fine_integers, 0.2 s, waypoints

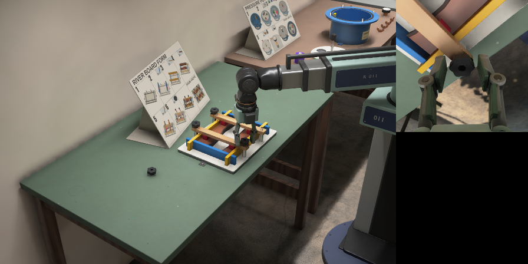R 407 -430 85, -1 0 -100, -77 63 0, 43. Base. Camera 1603 273 994, -67 -51 -54, -60 80 -1
40679,-42992,8487,13450,-28333,-16,4289,0,0,0

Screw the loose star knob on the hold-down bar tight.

40678,-42999,8500,20171,-24128,5,4292,11,0,0
